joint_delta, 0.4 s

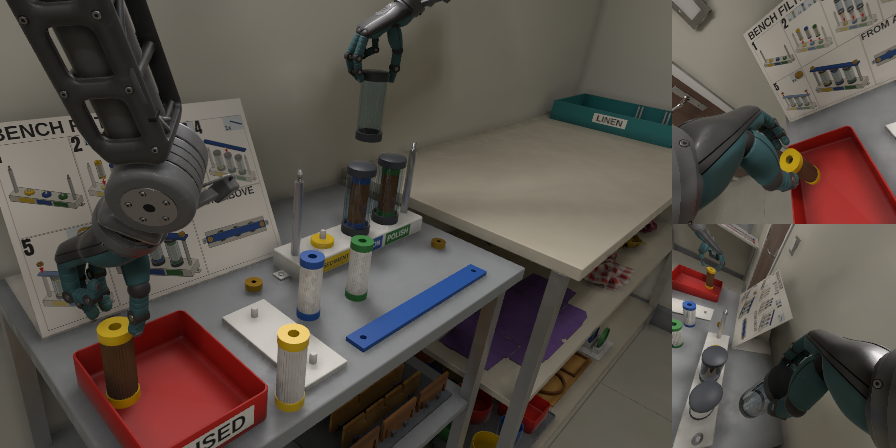R joints 72 63 -122 121 34 -21 28, 350 -170 315, 0 -1 -100, 50 86 0, 50, tips 15 11 124, 24 75 125, 7 76 125, -10 43 56. L joints -25 70 -58 95 -54 -39 141, 157 453 129, -1 -1 -100, -97 -25 1, 45, tips 15 -17 125, 24 -77 125, 6 -77 125, -10 -41 66. Torso joints 713. Base. Camera -324 630 487, 61 -66 -44, -70 -71 9

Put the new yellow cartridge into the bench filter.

R502501499501502499499485t502522497i498490498m500490497r500499500 L471484446571464408453509t500505500i500495500m500495500r500500500 B500500500
